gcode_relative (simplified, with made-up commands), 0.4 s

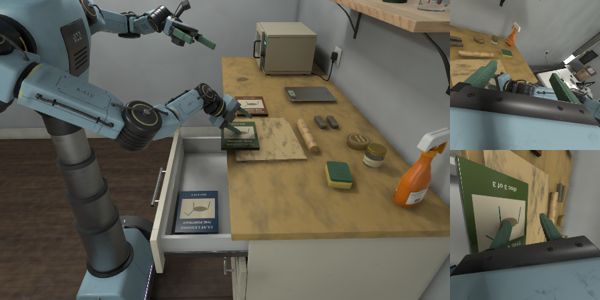R 573 128 964, 71 30 -63, 59 24 77, 59. L 427 172 1241, 71 -66 -23, -58 -74 33, 110. Camera 479 -819 1477, 2 83 -55, 100 -3 0

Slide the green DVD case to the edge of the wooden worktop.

T1 G91 G1 X-5.9 Y-0.3 Z1.5 A-0.1 B-0.1 C0.2 S59.6
